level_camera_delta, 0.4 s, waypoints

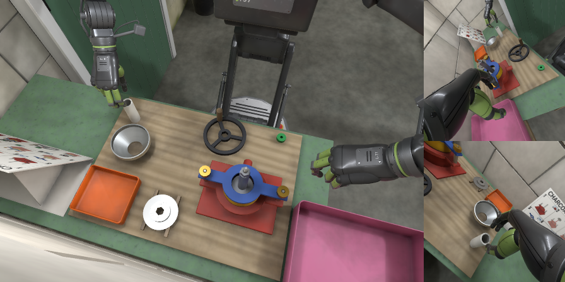R -291 644 492, 1 100 -1, -5 -1 -100, 40, tips 15 19 124, 24 74 125, 6 74 125, -10 42 60, -22 40 54. L 250 553 205, 1 100 0, 97 -1 -22, 57, tips 15 -6 124, 24 -79 125, 6 -78 126, -10 -40 66, -21 -39 59. Base. Camera 787, -3 89 46, 100 3 0

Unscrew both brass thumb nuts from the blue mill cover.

R535426469500514499499t500499500i500500500m500500500r500498506l501498503 L501500500500500500479t500483499i499511499m500509498r500500498l499500500 B500500500
